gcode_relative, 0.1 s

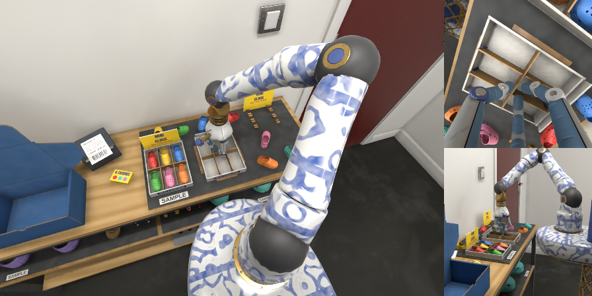R 442 6 61, -6 1 -100, 100 1 -6, 15, tips 0 -16 147, 11 8 146, -14 9 146. Base. Head -17 56. Camera 8 130 732, 53 -16 -83, -29 -96 0

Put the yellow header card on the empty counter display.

G91 G1 X4.5 Y-5.8 Z12.7 A-0.6 B-1.9 C0.0 S20.8
